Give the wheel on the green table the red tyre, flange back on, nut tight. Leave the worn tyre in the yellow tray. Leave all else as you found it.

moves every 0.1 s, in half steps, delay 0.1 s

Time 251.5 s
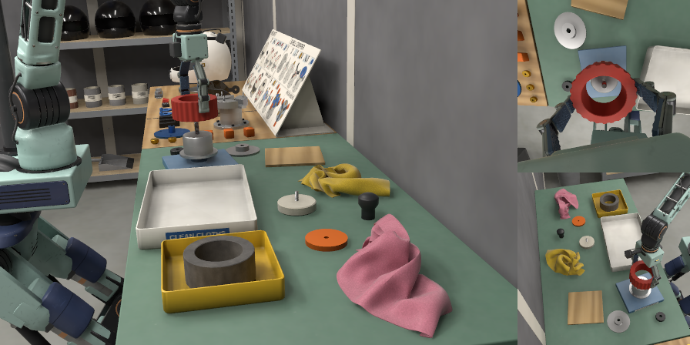C518 R453573628500600500546500411119e393474571

hold
R500520500
R500544500
R500552500
R500548500
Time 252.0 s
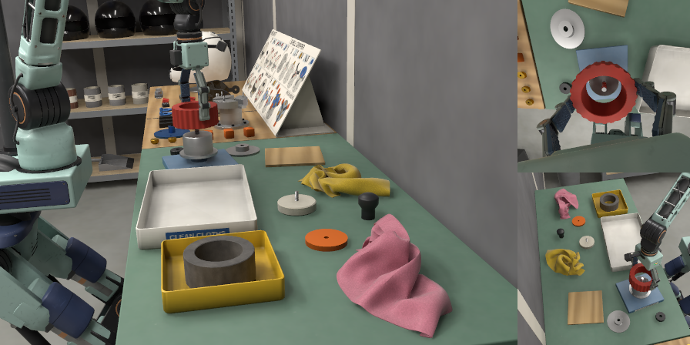C518 R454579628500600500546500411119e395475571

R500542500
R500540500
R500546500
R500552500
R498542500e532514496
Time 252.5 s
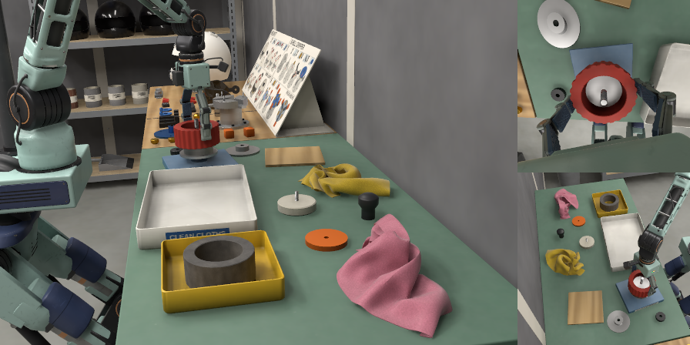C518 R454592628500600500546500411119e403478570

R498526500e522510497
R498510500e508506500
hold
hold
hold
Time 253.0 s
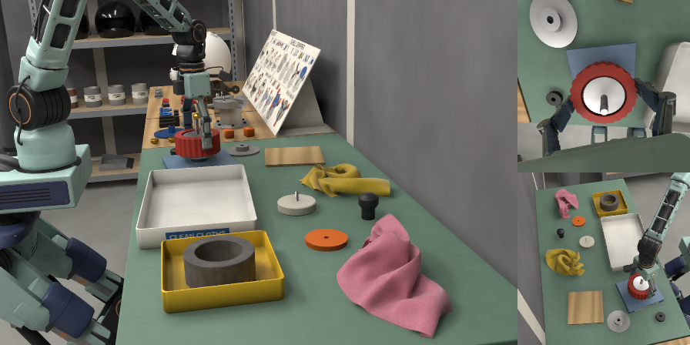C518 R454597628501600500546500411119e407480570

R500498500500500500500
hold
hold
hold
R500500500500500500512
hold
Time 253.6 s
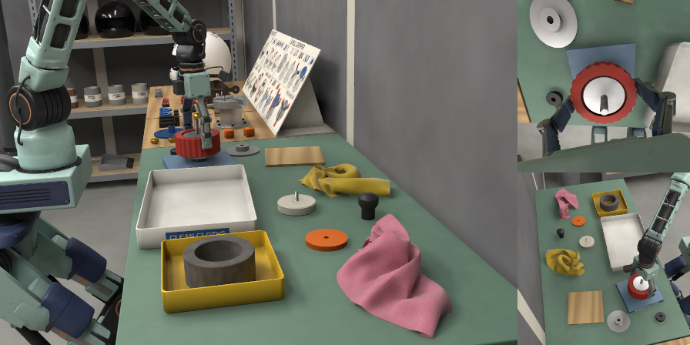C518 R454597628501600500546500411119e407479570

hold
hold
hold
hold
R500480500500498502500
R500456500
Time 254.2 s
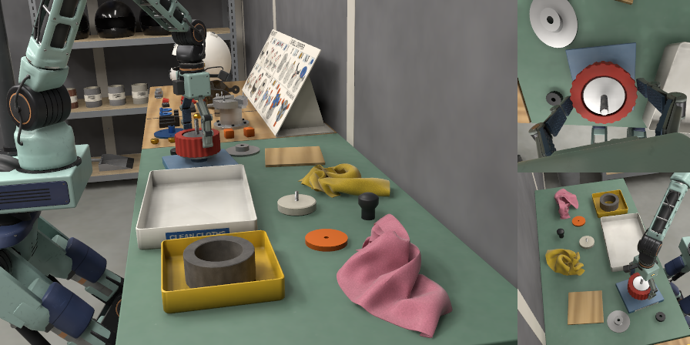C518 R454597628501600500546500411131e407479570

R504422504500496500500
R511400513500494500500e460484502
R532406540500494500500e510502507
R556432569500494500500e567526516
R573470592500492502500
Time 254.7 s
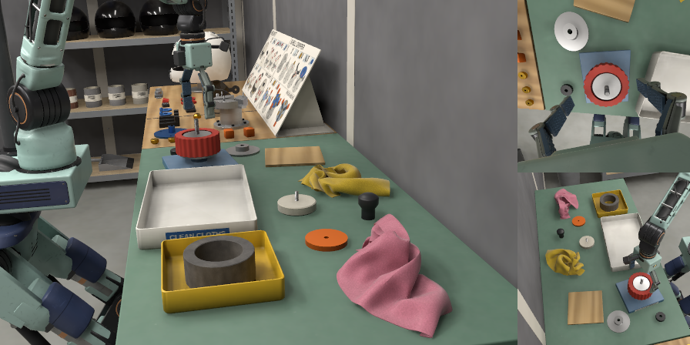C518 R457576632501600500550500413131e401477571

R578504598500494502500
R567540584498494500500
R552564567500494498500
R543582554502494498500
R539590546e558556537
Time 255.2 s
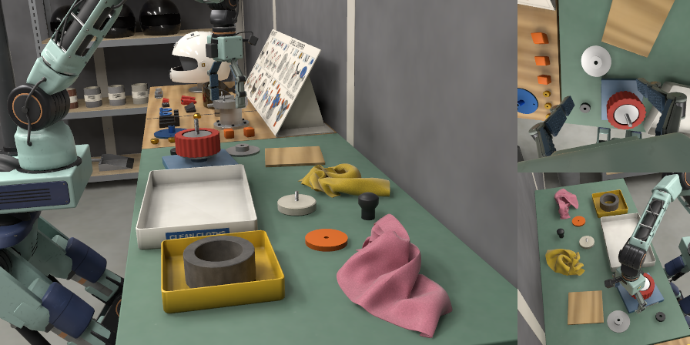C518 R474579654499600499555500416131e427491583

R528576536500498498500e544546528
R517550523500498496500
R509524512
R502510504
hold
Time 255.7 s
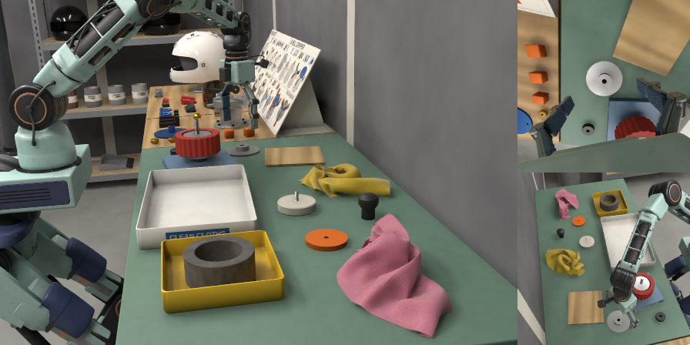C518 R481595662500600499557500418131e437501590

hold
hold
R506516500500500500460
R510534499500500500460
R508550500500500500460
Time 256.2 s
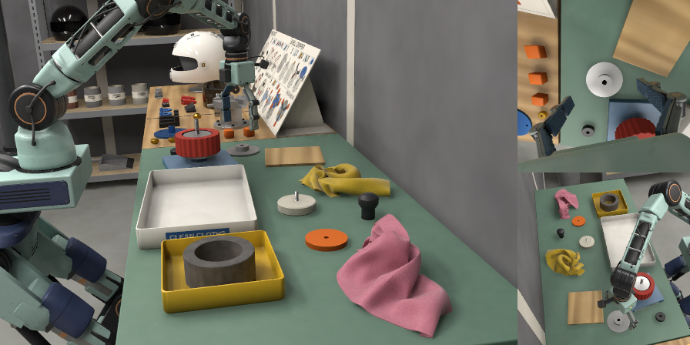C518 R481596662500600500557499418129e438502590

R502554500502500500460
R500544500502500500460
R500528500500498500468
R498514500
R500504500500500500500
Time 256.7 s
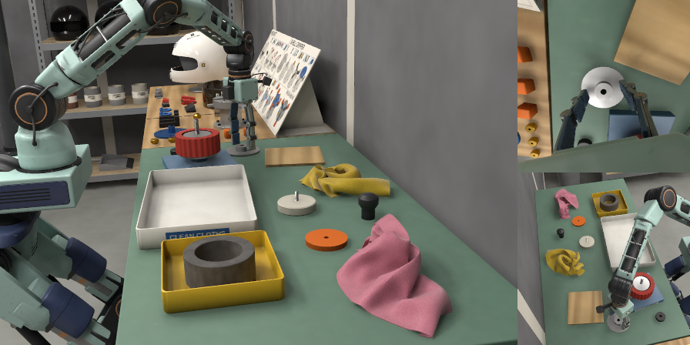C518 R483608662500600500557500418063e441506592

hold
R500500500
R500500500500500500460
R500500498500500500460
R500500500500500500460
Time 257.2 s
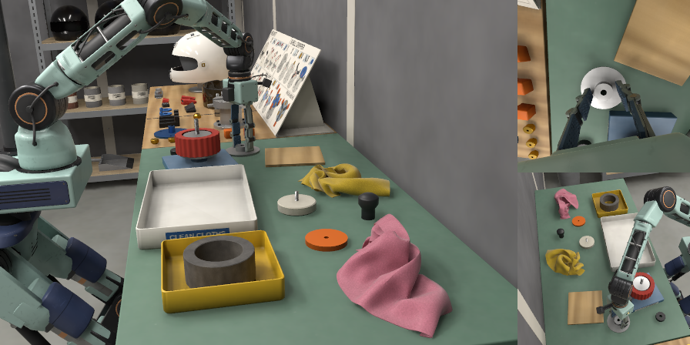C518 R482609662500600500557500418049e441506592

R500500500500500500460
R500500500500500500490
R500500500500500500490
R500500500500500500490
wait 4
R500476500500502500500e496494494
R500446500e487482491
